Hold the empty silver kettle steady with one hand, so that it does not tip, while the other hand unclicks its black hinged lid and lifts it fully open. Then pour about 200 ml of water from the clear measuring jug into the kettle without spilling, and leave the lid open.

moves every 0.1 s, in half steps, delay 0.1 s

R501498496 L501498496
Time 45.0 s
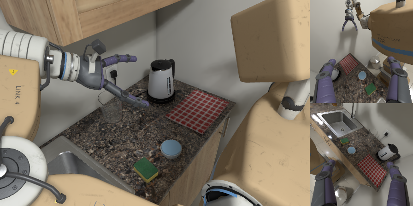C539 R593597428427568510491476597126t500426646i500574647e675594416 L491581366583543535523531408126t500575646i500426647e457567287

Rt500498499i500503499
Rt500490494i500510495
Rt500481488i500520489
R499496496t500478483i500524484
Rt500483486i500519486
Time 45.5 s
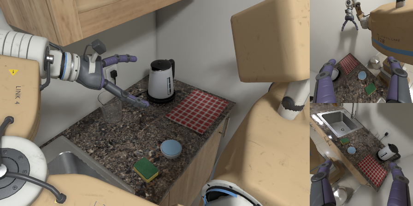C539 R593597427427568510491476597126t500415640i500584642e675594416 L491581366583543535523531408126t500575646i500426647e457567287

hold
Rt500497497
hold
hold
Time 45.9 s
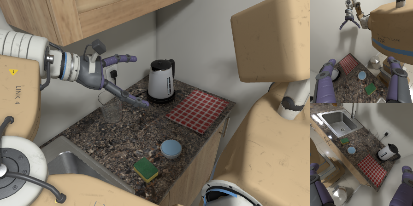C539 R593597427427568510491476597126t500399626i500601629e675594416 L491581366583543535523531408126t500575646i500426647e457567287

Lt500502499i500498499
Lt500510494i500490495
Lt500519488i500480489
Lt500522484i500476485
Lt500518486i500481487
Lt500509492
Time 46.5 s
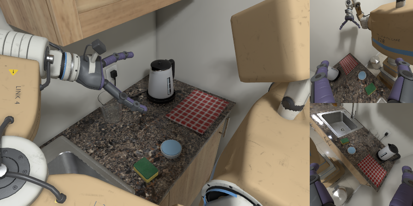C539 R593597427427568510491476597126t500399626i500601629e675594416 L491581366583543535523531408126t500596632i500404634e457567287

Li500496496
Lt500500499
hold
R501500496 L501500496
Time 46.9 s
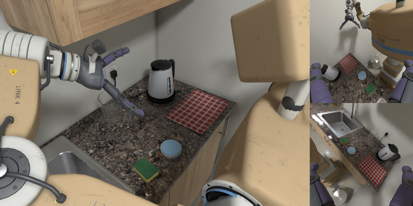C539 R593597427427568510491476597126t500399626i500601629e675594416 L491581366583543535523531408126t500602627i500398629e457567287

R501508496e502510498 L501508496e501510506
R502518498e501520496 L499518496e501520508
R500528498e501528496 L499528496e502530510
R499534496e502536498 L501536496e501536508
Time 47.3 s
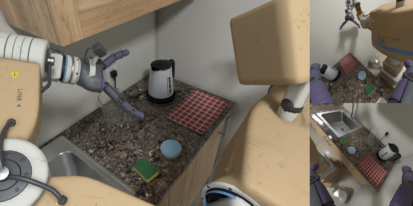C539 R593599427427568510491476597126t500399626i500601629e676597416 L491583366583543535523531408126t500601626i500398629e457569287

R501544496e500546500 L501546496e499546508
R501550496e498554502 L503550495e497552507
R501544496e499548504 L502544498e499546506
R501538496e497540507 L501540496e501540506
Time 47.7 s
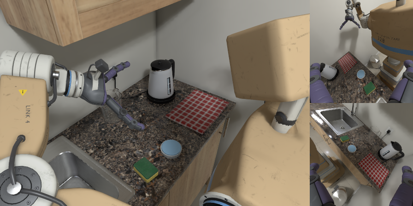C539 R593609427427568510491476597126t500399626i500601629e676606415 L491593366583542535523531408126t500601626i500398629e457579289

R499538496e497540507 L501538496e501540506
R499538496e497540507 L501538496e501542504
R502542498e497542505 L501542496e501544504
R502542498e499544504 L501542496e501544506
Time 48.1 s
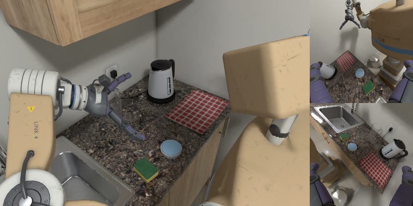C539 R593618427427568510491476597126t500399626i500601629e675615416 L491602366583543535523531408126t500601626i500398629e456588290

R499542496e498544502 L501544496e499546506
R499538496e498540502 L502540498e499542504
R501536496e498538502 L501536496e501538504
R501538496e498540502 L501540496e501542504
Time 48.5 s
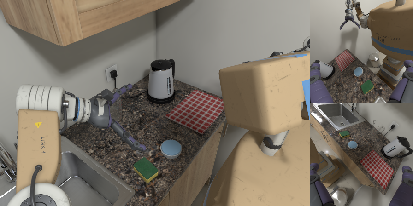C539 R593628428427568510491476597126t500399626i500601629e675627416 L491612366583543535523531408126t500601626i500398629e456600290

R499540496e498542500 L501540496e501544504
R499544496e498546500 L501544496e499548506
R499544496e498544500 L501544496e499546506
R500542498e498544502 L502542498e499546504
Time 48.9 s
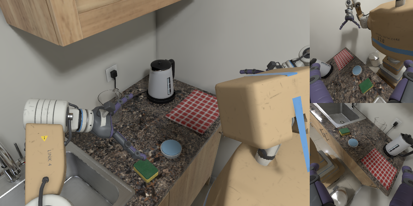C539 R593636427427568510491476597126t500399626i500601629e675634416 L491621366583543535523531408126t500601626i500398629e456607291

R502542498e498544502 L501542496e499546504
R501542496e498544502 L501542496e499546506
R499540496e498542500 L501540496e497546507
R499538496e498540500 L501540496e497544507
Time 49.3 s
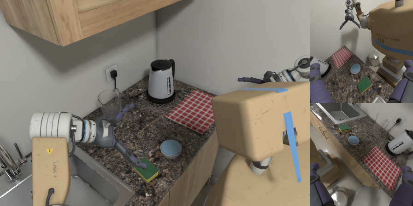C539 R593646427427568510491476597126t500399626i500601629e675644416 L491630366583543535523531408126t500601626i500398629e455617292

R501532496e498536500 L501534496e499540506
R501526496e498528500 L502528498e503532508
R501518496e498520500 L501518496e503522508
L501506496e503508506
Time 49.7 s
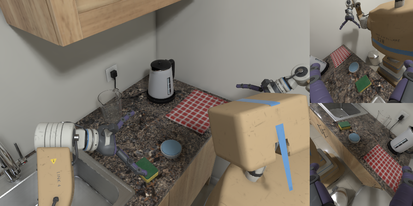C539 R593654427427568510491476597126t500399626i500601629e674652416 L491638366583543535523531408126t500601626i500398629e455626293

hold
hold
hold
R500500498
hold
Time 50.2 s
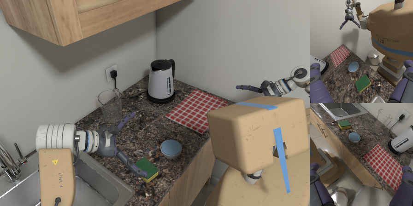C539 R593654427427568510491476597126t500399626i500601629e674653416 L491639366583543535523531408126t500601626i500398629e455627294

R498496500500500502500
R487490510499502506500 L501498496
R472480527498502511500e490498524
R455470546495504517500e483496535
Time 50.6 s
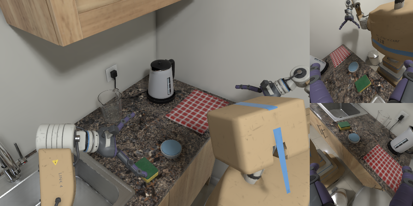C539 R591653429425566510492477597126t500399626i500601629e673653419 L491639366583543535523531408126t500601626i500398629e455627294

R437462565492508526500e477502546
R420458582489512532500
R408458598483518533500
R398466613479526534500e456502566
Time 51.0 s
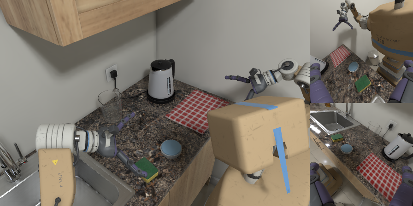C539 R578647442417554509500482598126t500399626i500601629e669653427 L491639366583543535523531408126t500601626i500398629e455627294

R392478626477534534500e450504565
R392494635475542532500e445504561
R398514638474546526500e442498556
R411534631477550520500e443498548
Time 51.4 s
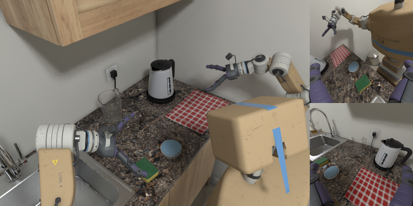C539 R556643469410538520523503597126t500399626i500601629e657652441 L491639366583543535523531408126t500601626i500398629e455627293

R426550623482552515500e444498541
R446554604487548510500e449500534
R463552587491542506500e456496527 Le502498502
R476544565494534503500e465496520
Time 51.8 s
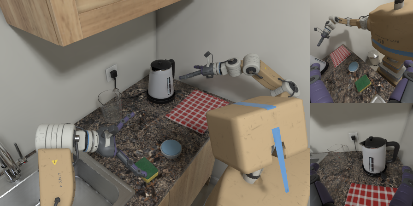C539 R540652496417534544552521583126t500399626i500601629e645652450 L491639366583543535523531408126t500601626i500398629e455627293

R487528547498526502500
R496518523500516502500
hold
hold
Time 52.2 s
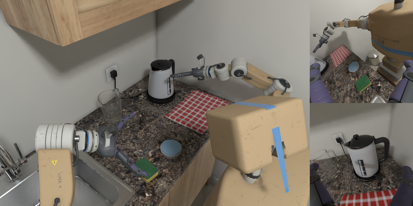C539 R536660507425534557566525571126t500399626i500601629e640651453 L491639366583543535523531408126t500601626i500398629e455627293

hold
R500496498
R494498501502500498500t500508508i500490506
R480504511505500495500t500512510i500487508
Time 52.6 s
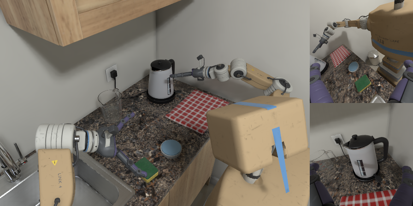C539 R536660508426534558566524571126t500400628i500599631e639651453 L491639366583543535523531408126t500601626i500398629e455627293

R463510524507498493500t500512509i500487508
R449514534511496492500t500507506i500496503
R438520542515496490500t500512508i500490507
R435524549517496489500t500501501i500496503e427496524
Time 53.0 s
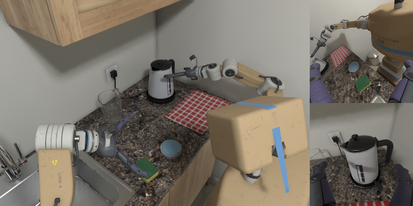C539 R526664515427535558566514574126t500414640i500587639e629651458 L491639366583543535523531408126t500601626i500398629e455627293

R435526549517494489500t500511504i500481508
R444520543515494490500t500504502i500494503
R455516534511496492500t500502502i500498502
R465514524507498495500t500499500i500502500
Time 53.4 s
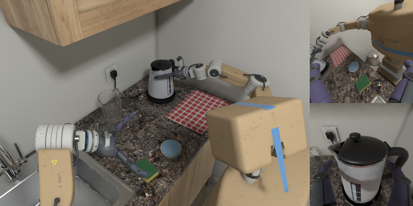C539 R514669525427535559564503577126t500421643i500576644e618651460 L491639366583543535523531408126t500601626i500398629e455627293

R476508516506498497500i500499501
R487502506t500517506i500474508
Rt500501501i500500501
Ri500506498
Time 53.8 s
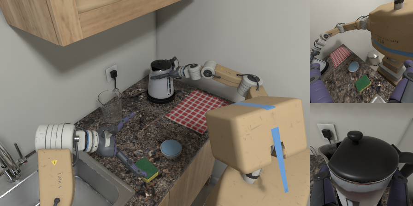C539 R510671528427535559563500578124t500428646i500569648e611651461 L491639366583543535523531408126t500601626i500398629e455627293

Rt500504502i500487503
Rt500524506i500459505
R502496498t500540506i500438499
Rt500540505i500437496
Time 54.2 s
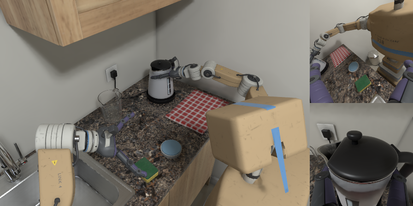C539 R510671528427535559563500578120t500430647i500567648e611651461 L491639366583543535523531408126t500601626i500398629e455627293

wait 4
R501494494
hold
hold
hold
R501476494e492482499 L503504508502492500500t500488510i500513508
R501458492e492478499 L503510520504484501500e481546493
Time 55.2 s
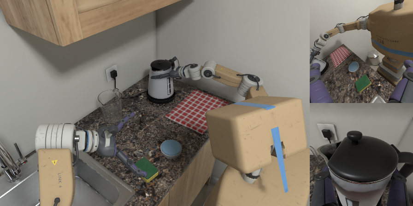C539 R510671528427535559563500578120t500430647i500567648e611650461 L491639367583543537524532408126t500599629i500401631e454630293

R495440481 L503514530506476501500t500488510i500512508e476562492
R488440463502498502500 L503514534508470501500t500495504i500504502e481566497
R478452435502492500500 L501518542508466501500i500503502
R470474414502490500500 L500520549510462500500t500492504i500514507
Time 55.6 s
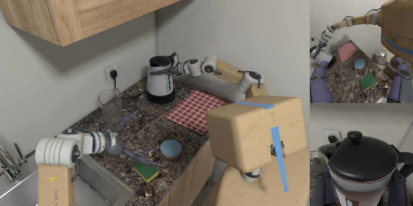C539 R508662523426534558562500579120t500430647i500567648e611647460 L491642375575542551539535415126t500588638i500411637e451639292

R464488402502490500500 L502520550510462500500t500498501i500503502
R462494401500490500500 L502518550510462500500t500489505i500515506
R460494399500488500500 L502518552510462500500t500502499i500496498
R462496401502488498500 L502520550510462500500i500495498
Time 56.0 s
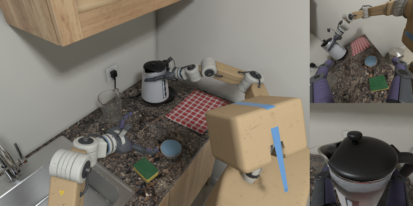C539 R499661501421534552555500584120t500430647i500567648e610645460 L490647388556538574562541433126t500580642i500422643e449653292

R462496399502488498500 L502522550510462500500
R462494399502488500500 L502520550511462502500
R464496400500488500500e461486496 L504520552509462503500
R462496399500488500500e452480493 L504520554508462501500
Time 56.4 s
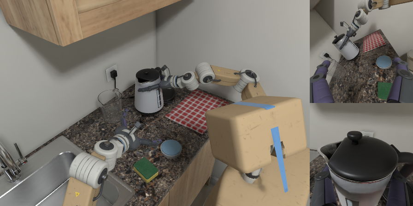C539 R491661479417534545548500588120t500430647i500567648e603643460 L490652400533533588577545454126t500585639i500415640e450659297

R464496402502490498500 L504520550510464500500
R462498403502490498500 L504520550511462502500
R466516412502490500500 L504520548509464503500
R474536427502490500500 L505518546509468503500
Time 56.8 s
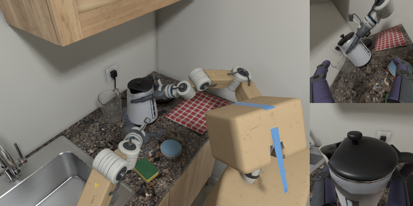C539 R483662462415534539542500591120t500430647i500567648e595640458 L489656411512528595585547475126t500585639i500415640e453662304

R487548456 L504516540506472501500
R497544482 L503512530504476501500
R501530494 L503506516502486502500
R503518495
